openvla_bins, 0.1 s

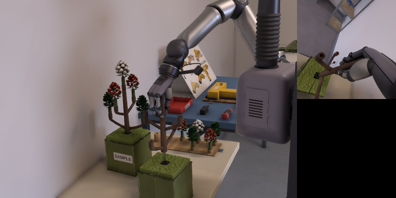R 42 44 1125, 7 95 30, -72 26 -64, 9, tips 12 27 104, 20 48 106, 5 49 105, -8 36 47. Base. Camera 705, -6 -95 -31

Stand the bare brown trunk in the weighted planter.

128 131 129 128 128 128 0 128 128 128 128 128 128 128 128 128 128 128 128 128 128 128
